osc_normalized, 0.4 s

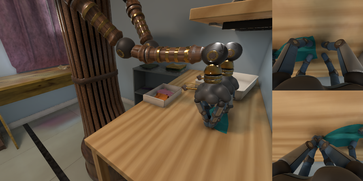R 761 -7 828, 12 -1 -99, 70 71 8, 4, tips 0 -10 184, 9 0 183, -3 13 182, -9 1 183. L 754 168 818, -1 3 -100, -71 71 2, 50, tips 0 31 179, 37 1 178, 0 -39 178, -34 0 179. Base. Camera 825 -540 1178, -62 68 -40, 75 66 -4

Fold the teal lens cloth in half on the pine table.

[0.000, 0.000, 0.000, 0.000, 0.000, 0.000, 1.00, 0.000, 0.000, 0.000, 0.000, 0.000, 0.000, 0.000, 0.000, 0.000, 0.000, 0.000, 0.000, -0.002, -0.024, 0.001, 0.000, 0.000, 0.000, 0.63, 0.000, -0.039, 0.000, -0.039, -0.004, -0.001, 0.003, 0.033, -0.001, 0.036, 0.000, 0.001, 0.000, 0.000, 0.000]
